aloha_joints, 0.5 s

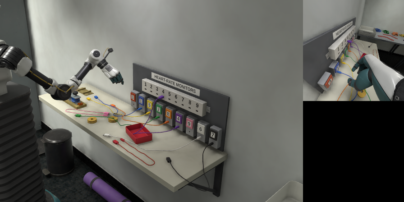R joints 35 18 84 -30 -101 100, 532 -487 1099, 44 -19 -88, -35 -94 3, 13, tips 15 27 124, 15 66 125, 6 43 75, -10 40 67, -21 39 60. Torso joints 445. Base. Camera -1031 -1645 1829, 79 47 -41, 51 -86 1
[0.615, 0.317, 1.474, -0.516, -1.766, 1.747, 0.13, 0.015, 0.027, 0.124, 0.015, 0.066, 0.125, 0.006, 0.043, 0.075, -0.010, 0.040, 0.067, -0.021, 0.039, 0.060, 0.445, 0.000, 0.000, 0.000]

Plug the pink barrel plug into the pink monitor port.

[0.450, 0.265, 1.606, -0.614, -1.829, 1.941, 0.13, 0.015, 0.027, 0.124, 0.015, 0.067, 0.125, 0.006, 0.043, 0.074, -0.010, 0.040, 0.066, -0.021, 0.039, 0.060, 0.445, 0.000, 0.000, 0.000]
